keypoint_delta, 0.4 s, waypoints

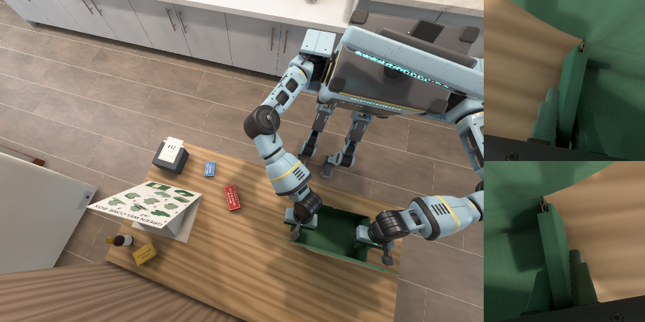R 147 947 53, -9 94 -32, -97 -1 25, 13. L 385 932 -14, -11 94 -32, -96 -2 29, 14. Base. Camera 1771, -7 94 35, 100 7 0

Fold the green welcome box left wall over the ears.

R499507501496499499505499496 L500499500507499498495499501 B500500500
